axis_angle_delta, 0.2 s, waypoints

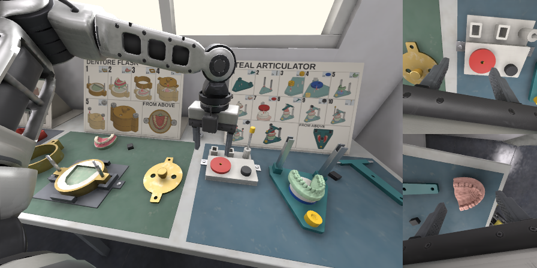R 408 -369 79, 0 0 -100, -78 -63 0, 89. L 400 128 82, 0 0 -100, 12 -99 0, 73. Base. Camera 121 36 328, 75 33 -57, 40 -91 0

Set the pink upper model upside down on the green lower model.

right position: -0.3 0.1 -1.8; rotation: 0.13 0.06 -0.99 3.5
base: 0.0 0.0 0.0
